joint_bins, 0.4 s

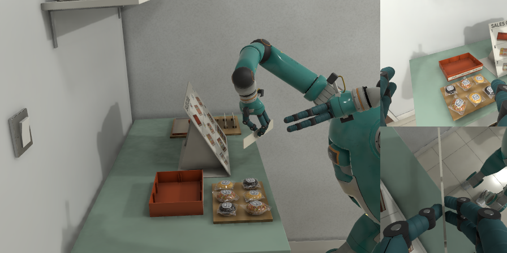R joints 154 56 -104 103 -46 103 112, 393 -139 144, -29 -31 -91, -74 67 0, 0, tips 0 -8 145, 12 7 146, -12 7 146. L joints 24 84 69 133 101 -77 108, 404 301 314, 83 -42 -35, -49 -86 -14, 126, tips 0 75 145, 12 -74 147, -12 -74 147. Torso joints 357. Base. Camera 788 1408 671, -9 -95 -30, -99 12 -6

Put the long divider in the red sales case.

128 129 128 128 128 128 128 0 128 128 128 128 128 128 128 128 128 128 128 128 128 128 128 129 255 128 128 128 128 128 128 128 128 128 128 158 183 137
